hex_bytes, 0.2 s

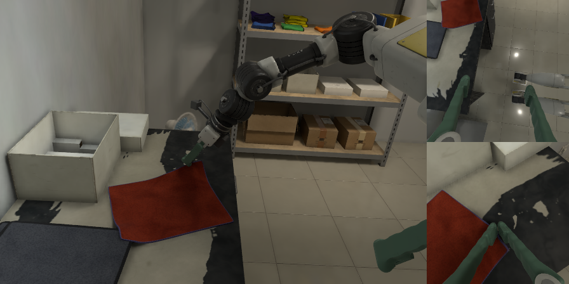R -41 562 967, -51 84 21, 38 0 93, 1. L 270 276 288, -6 90 43, 100 8 -1, 124. Camera 613, 3 46 89, 100 -6 0

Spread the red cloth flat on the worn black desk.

76F9A48727C17F2864FB07FF800800800800800000
